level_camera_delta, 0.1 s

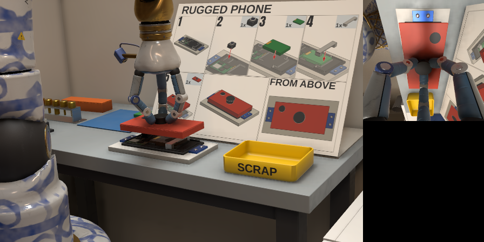R -54 261 1020, 0 100 0, 90 0 44, 23, tips 0 -20 145, 16 10 145, -16 10 145. Camera 329, -1 26 97, 100 6 0

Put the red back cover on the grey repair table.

R499497501503500498485t500524486i470481477m529482478
